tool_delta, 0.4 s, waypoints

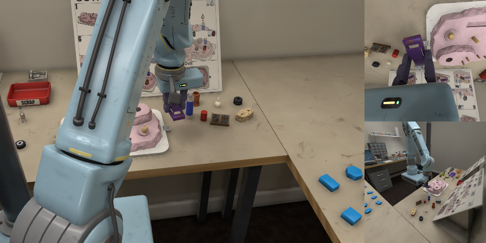R -10 531 743, -1 100 0, -94 -1 -35, 29. Camera 631, 3 61 79, 100 -4 0

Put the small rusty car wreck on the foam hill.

R497550497500500445494
